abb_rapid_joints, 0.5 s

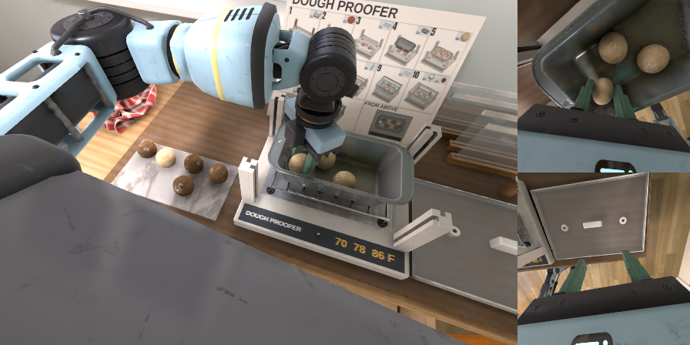R joints 107 77 -68 114 93 -100 26, 432 -412 214, 10 2 -100, 18 -98 0, 66. L joints 109 23 -87 101 86 -92 38, 466 61 114, 0 0 -100, -64 -76 0, 36. Torso joints 427. Base. Head 24 57. Camera 167 28 503, 50 22 -84, 40 -91 0
T_ROB_R: MoveAbsJ [107.5,77.4,-67.7,114.1,92.6,-99.7,26.1], vmax, fine, tool0;
T_ROB_R: g_MoveTo 65.5;
T_ROB_L: MoveAbsJ [109.2,23.1,-87.0,101.5,85.8,-92.0,38.0], vmax, fine, tool0;
T_ROB_L: g_MoveTo 35.8;
Set_torso [427.4];
Set_base [0.0,0.0,0.0];
Set_head [23.9,56.8];

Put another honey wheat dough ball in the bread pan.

T_ROB_L: MoveAbsJ [107.2,23.1,-88.1,101.3,83.5,-90.4,37.9], vmax, fine, tool0;
T_ROB_L: g_MoveTo 34.4;
Set_head [23.8,56.7];
